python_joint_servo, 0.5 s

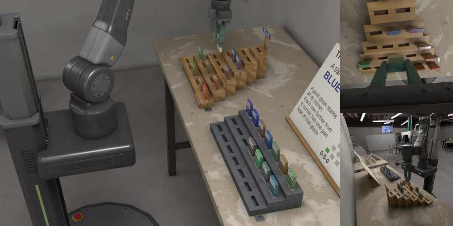R joints -35 42 71 0 68 36, 556 271 1014, 0 -1 -100, 0 -100 1, 35. Torso joints 487. Base. Camera 88 -1206 1802, 14 79 -59, 98 -20 -3
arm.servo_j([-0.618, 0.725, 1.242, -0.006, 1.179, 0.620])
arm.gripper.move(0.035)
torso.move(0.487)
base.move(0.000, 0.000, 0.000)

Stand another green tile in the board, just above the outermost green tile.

arm.servo_j([-0.721, 0.881, 1.093, -0.001, 1.168, 0.722])
arm.gripper.move(0.000)
